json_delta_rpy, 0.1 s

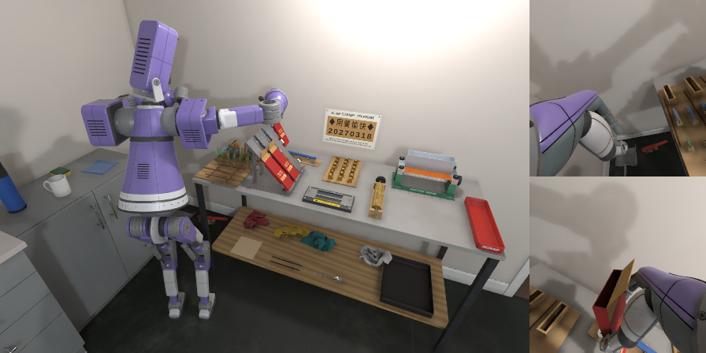R 537 -514 246, 5 12 -99, 93 -36 0, 72, tips 15 4 124, 24 91 126, 6 91 125, -10 43 56. L 483 -44 260, 0 0 -100, -100 0 0, 5, tips 15 -32 124, 16 -61 125, 6 -44 74, -10 -40 66. Base. Camera -1059 -520 881, 84 4 -54, 4 -100 -1

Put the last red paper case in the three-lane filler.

{"right": {"position": {"x": -17.6, "y": -16.6, "z": -3.6}, "rotation": {"roll": -1.7, "pitch": 1.1, "yaw": 0.0}, "grip": 0.59}}
